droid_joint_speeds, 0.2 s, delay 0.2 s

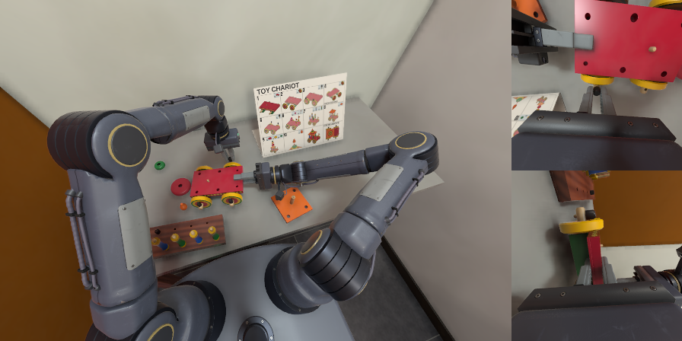R joints 57 59 44 120 49 33 -62, 414 -68 76, 25 96 -14, 4 14 99, 17. L joints -34 52 -8 75 -3 62 16, 501 -61 101, -6 -14 -99, 24 96 -15, 13. Torso joints 487. Base. Camera 42 -23 669, 54 -17 -82, -29 -96 0

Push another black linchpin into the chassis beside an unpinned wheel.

[0.00, 0.00, 0.00, 0.00, 0.00, 0.00, 0.00, 0.93, 0.01, 0.03, 0.00, 0.02, 0.00, -0.06, 0.00, 1.00, 0.000, 0.000, 0.000, 0.00]
